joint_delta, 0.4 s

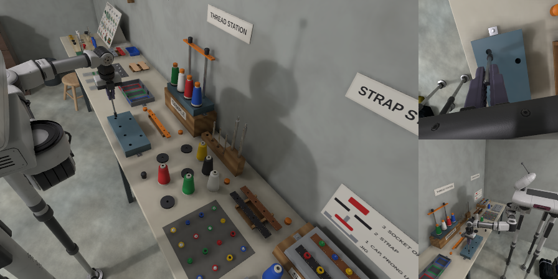R joints -106 103 91 92 87 86 -76, 521 509 180, 0 18 -98, 100 -1 0, 7. Torso joints 663. Base. Camera 345 -571 830, 45 60 -67, 84 -54 8

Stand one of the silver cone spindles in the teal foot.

R503492508488507493510493 B500500500
